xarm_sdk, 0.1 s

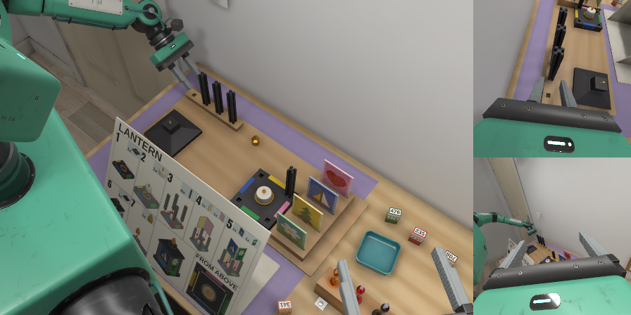R 394 -328 473, 47 88 -7, 88 -47 1, 110. L 503 407 88, 18 -71 -68, -97 -24 0, 32. Camera 145 -396 1035, 28 47 -84, 82 -57 -5
right.set_servo_cartesian([393.6, -328.1, 472.5, 170.8, -85.9, 71.1])
right.set_gripper_position(850)
left.set_servo_cartesian([502.6, 407.3, 87.8, -179.9, -47.2, -76.3])
left.set_gripper_position(250)

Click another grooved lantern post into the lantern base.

right.set_servo_cartesian([393.5, -328.1, 472.5, 170.2, -85.9, 71.7])
left.set_servo_cartesian([505.4, 393.7, 80.8, -179.9, -47.2, -76.4])
